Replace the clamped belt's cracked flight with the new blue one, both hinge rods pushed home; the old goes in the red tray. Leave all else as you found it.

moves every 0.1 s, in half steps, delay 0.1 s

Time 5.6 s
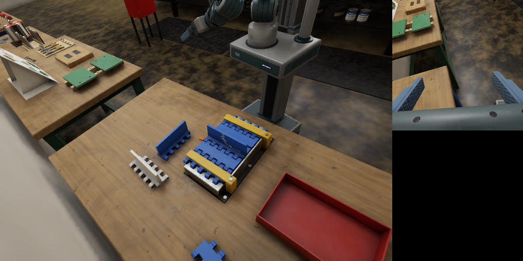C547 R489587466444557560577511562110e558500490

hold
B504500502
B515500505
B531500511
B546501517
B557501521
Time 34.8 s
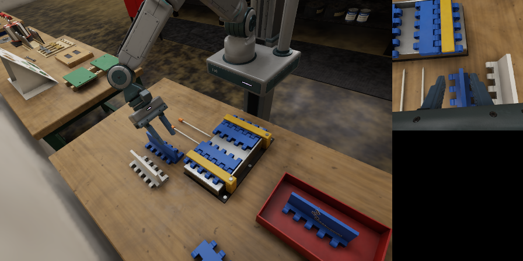C547 R460624361543582461433500426039e495529430

R457506527
R480502513
R491500506
hold
hold
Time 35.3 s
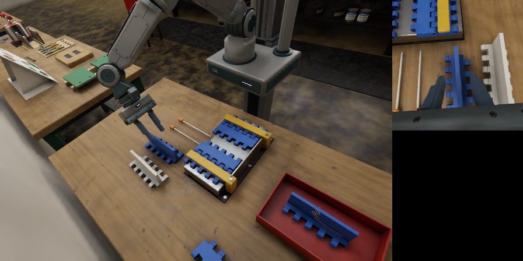C547 R451625366543582462434500425039e489532432

hold
R504516498e502508489
R507534497
R509554494
R507560493
R506556494
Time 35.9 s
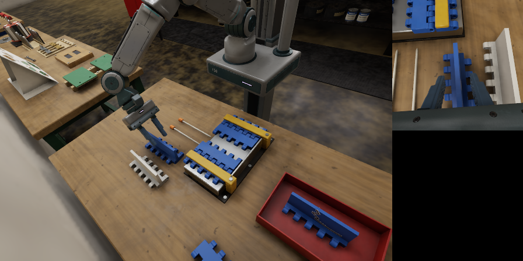C547 R453632365543582462434500425039e488535430

R505542496
R504524498
R501510498
hold
hold
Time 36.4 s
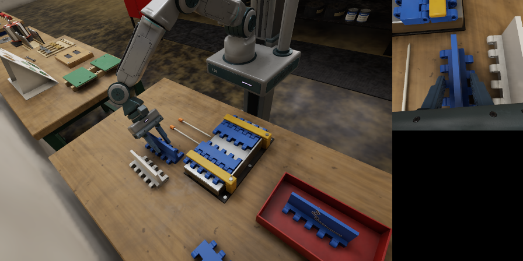C547 R454640364543582462434500425039e486539427

R499500502500500500461
hold
hold
R500500500
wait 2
R500484500
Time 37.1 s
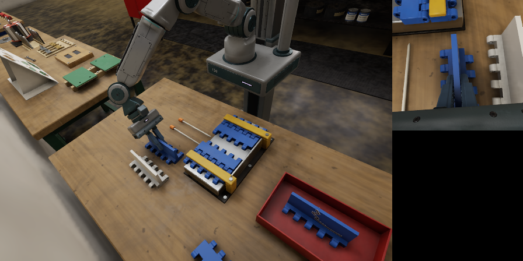C547 R454640364543582462434500425009e486539427

R500464500
R502432501
R507410500
R528406497
R556416491
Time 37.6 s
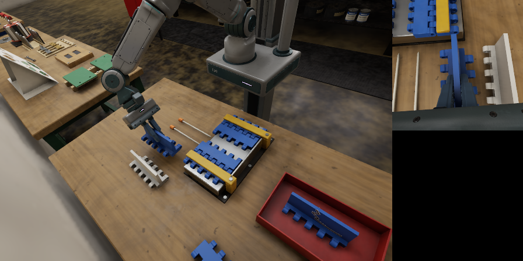C547 R454626364543582462433500425009e489533430

R585444486
R601470484
R611490483499500497500
R612496482
R613498483e559470505
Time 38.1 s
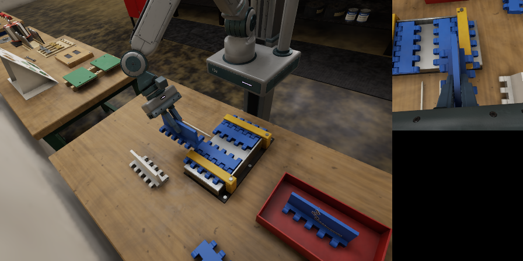C547 R478616360543581461434500425009e503520434

R611498483
R608502484
R598508485498500499500
R579518489
R558524492
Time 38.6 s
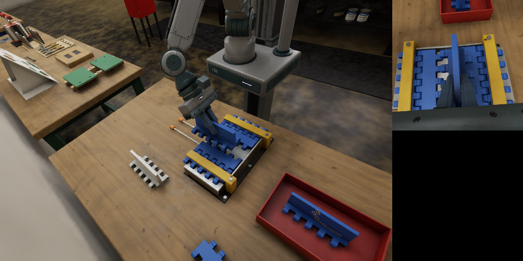C547 R504617356544581461434500425009e516514435

R534530496
R516530498
R504522500
R500510500
R500502500500502500500
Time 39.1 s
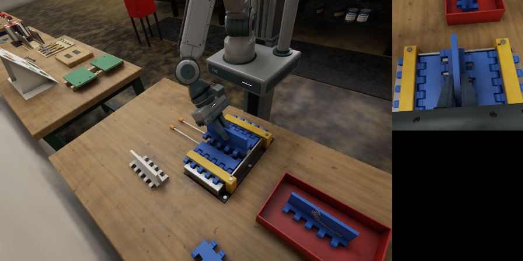C547 R511624355544581461434500425009e517515433

hold
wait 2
R499500502
R499506502500498500500
R499510502
R500512500
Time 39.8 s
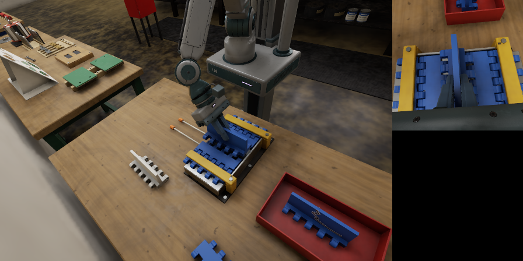C547 R511625355544581461433500426009e517515433

R500510500
R499510502
R499510502
R500510500
R500510500
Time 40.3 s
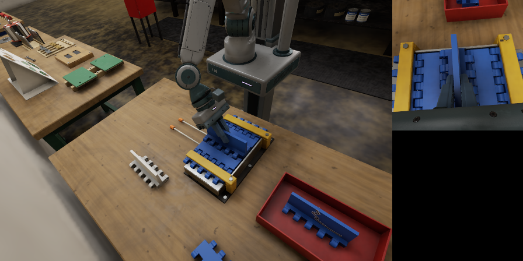C547 R511628355544581461434500425009e516517431

R500510500
R500510500500500500527
hold
hold
hold
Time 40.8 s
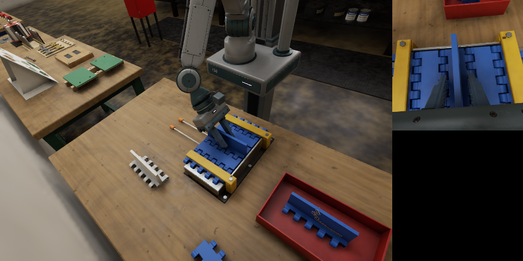C547 R511630355544581461434500425037e515518430

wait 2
R488494511
R476486523
R458476539
R445470552
R432472565502500501500
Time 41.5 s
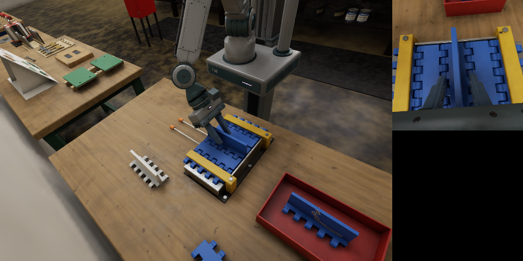C547 R507628359544581461434500425036e514516433

R426480571
R425494575503500502500
R426506578505500503500
R430520579504500505500e475502513
R432530580504498505500
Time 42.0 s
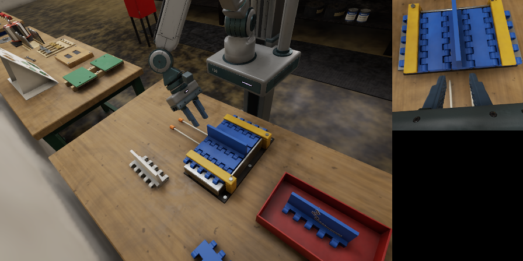C547 R488624377542582462433500425036e508513442

R435538579506498506500
R436540577506500506500
R439540575506500506500
R444536568504500505500
R457528551504500505500
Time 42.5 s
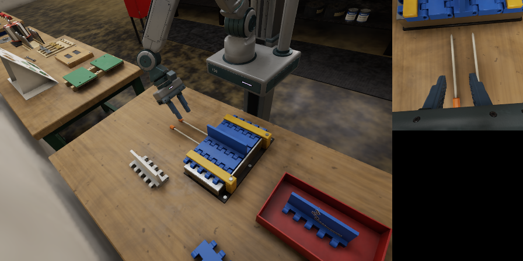C547 R472633397538586466434500425036e500515444

R471518534
R486510517
R493504507
hold
R500500500
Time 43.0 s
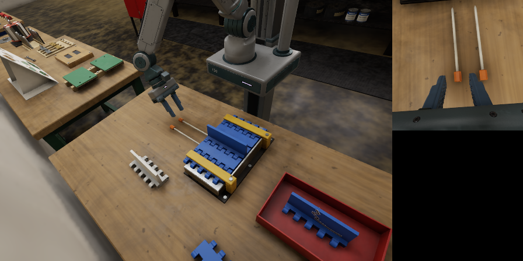C547 R465637405537587467434500425036e495518444

hold
hold
R503510499500500500496
R504522498
R504534498
R502536497
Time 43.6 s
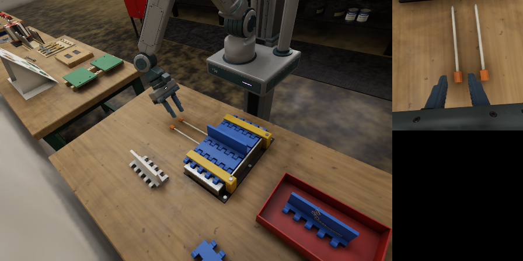C547 R465639405537587467434500425032e494519444

R504532498
R502526497
R503516499
R501506498
hold
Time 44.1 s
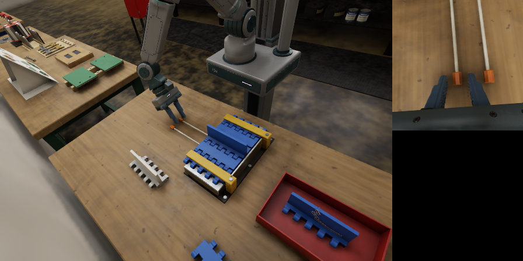C547 R466647404537587467434500425032e491523441

R500500500502498501468
hold
R500500500500500500500
hold
hold
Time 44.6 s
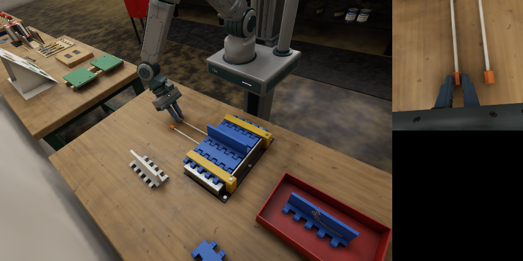C547 R466647404537587468434500424014e491523441

hold
R500486500
R500470500498500499500
R504458498497502498500
R507456497498502496500
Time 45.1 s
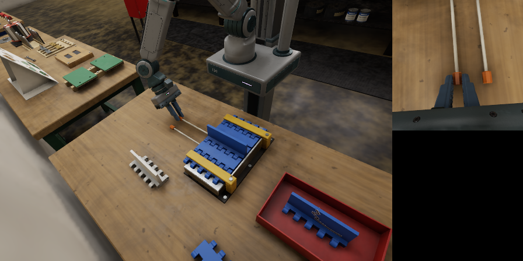C547 R466643404537587467434499425014e492521442

R509466494498500496500
R510478492
R507490493
hold
R501498498
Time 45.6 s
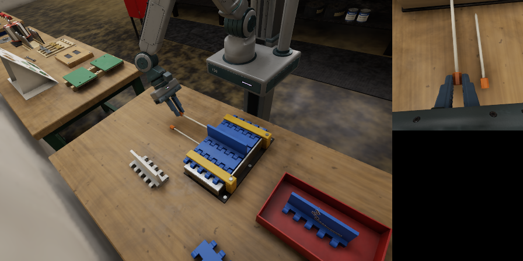C547 R468637402538586466434500425014e495517444

hold
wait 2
R504502498500502500500
R506502494
R510500492
R511500490
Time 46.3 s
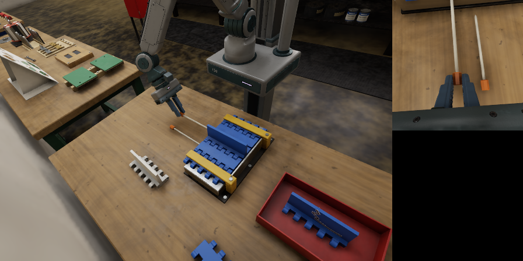C547 R469637402538586465433500426014e496517444

R515500488
R515500488
R511500490
hold
hold
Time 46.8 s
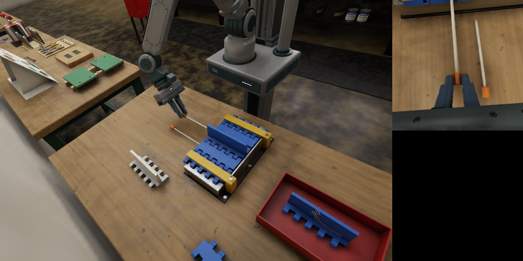C547 R471637399538586465433500426014e497517444

hold
R517500485
R533500471
R552500453e529496481
R566500442
R574500433
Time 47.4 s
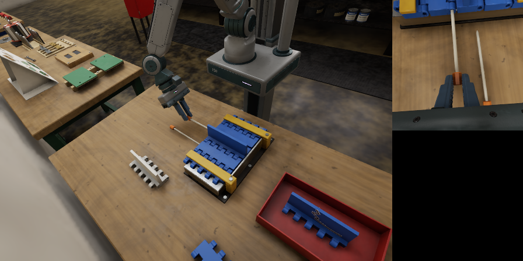C547 R478637394538586465433500426014e500516442

R574500433
R570500436
R563500443
R550500456
R536500471
